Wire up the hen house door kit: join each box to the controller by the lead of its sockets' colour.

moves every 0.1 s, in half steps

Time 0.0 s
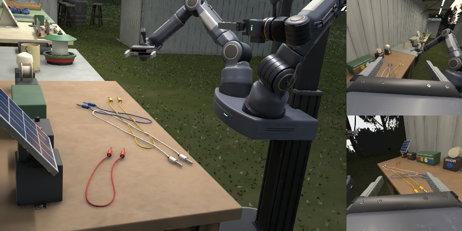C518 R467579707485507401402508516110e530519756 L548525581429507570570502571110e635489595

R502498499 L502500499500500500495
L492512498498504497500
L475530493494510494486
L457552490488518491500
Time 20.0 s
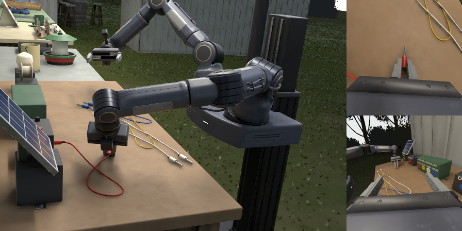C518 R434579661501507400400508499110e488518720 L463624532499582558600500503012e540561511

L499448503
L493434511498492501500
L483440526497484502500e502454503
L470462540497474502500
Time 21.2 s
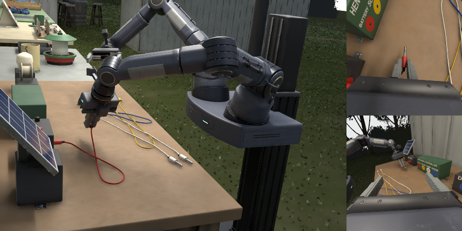C518 R434579661501507400400508499110e488518720 L441613558468587537580504560012e535541518

L461500552495464499500
L462502551495464499500
L463502549495462499500
L465500548495462499500
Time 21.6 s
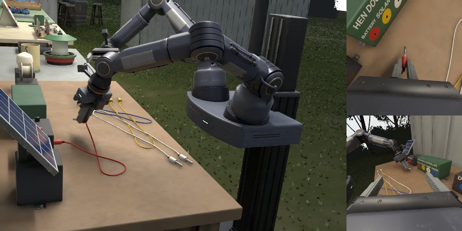C518 R434579661501507400400508499110e488518720 L432613569461589523561506579012e526534529

L469500543496464498500
L476498534497464499500
L481496527500464500500e475470560
L489496520501462502500e482470557
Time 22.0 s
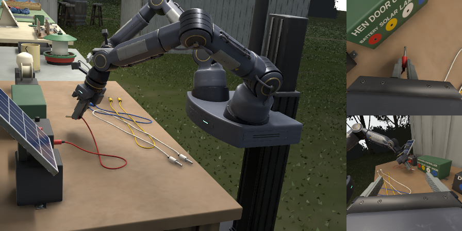C518 R434579662501507400400508499110e488518720 L427613577457590511538507592012e518527542

L495496512502462503500e489472545
L503496505505464504500e497472539
L508492498506464506500
L513492490504464507500
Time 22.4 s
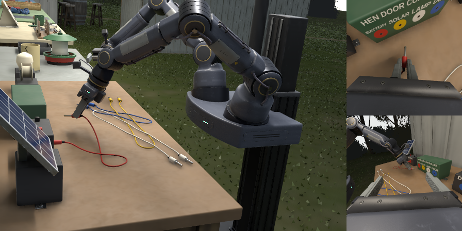C518 R434579661501507400400509499110e488518720 L427612577452588501512505599012e518520551

L515492489504464507500
L515492489502464508500
L515492489502464508500
L515492489503464510500
